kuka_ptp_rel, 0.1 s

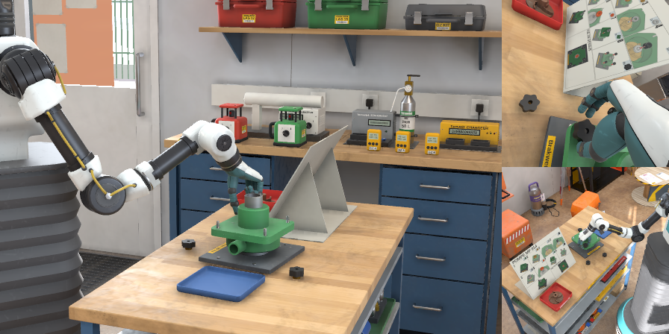R joints 22 10 99 18 -85 -12, 531 -274 106, 0 -1 -100, 97 26 -1, 40, tips 3 15 124, 24 69 125, 6 70 125, -10 40 66, -22 39 60. Torso joints 461. Base. Camera -391 -1956 615, 48 85 -20, 87 -49 1

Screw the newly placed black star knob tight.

PTP_REL {A1 -1.50, A2 1.43, A3 1.98, A4 1.34, A5 -0.32, A6 0.72}
GRIP(29.1)
SET_thumb({thumb_x 2.3, thumb_y 2.0, thumb_z -0.1})
